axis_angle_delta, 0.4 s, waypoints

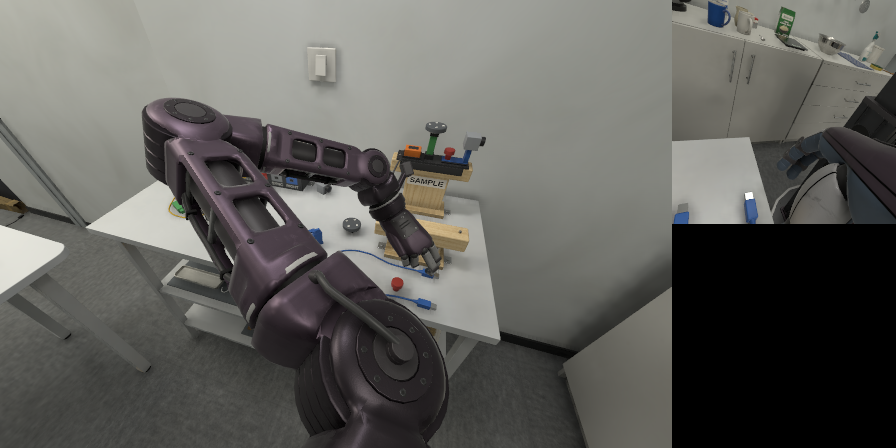R 5 -461 139, -24 -24 -94, -71 71 0, 55, tips 13 6 105, 20 73 105, 6 73 105, -8 34 55, -18 33 50. Base. Head -75 41. Camera 72 -84 528, 19 -73 -66, -97 -26 0

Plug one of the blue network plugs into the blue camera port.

position: -1.6 0.9 -3.0; rotation: 0.07 -0.14 -0.99 31.7; gripper: 5.4; thumb: 0.0 0.0 0.0; index: 0.0 0.0 0.0; middle: 0.0 0.0 0.0; ring: 0.0 0.0 0.0; little: 0.1 0.0 0.0
base: 0.0 0.0 0.0
